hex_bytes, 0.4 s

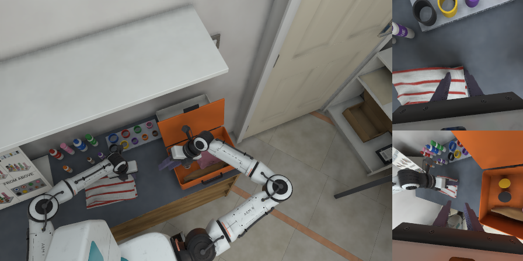R -136 1077 305, -62 77 -16, 74 64 19, 40. L -341 1268 306, -4 100 -1, 97 4 25, 42. Base. Camera 1281, 0 91 40, 100 1 0

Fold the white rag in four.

800800800800800800AFF7FD7B280381F812801C27800800800
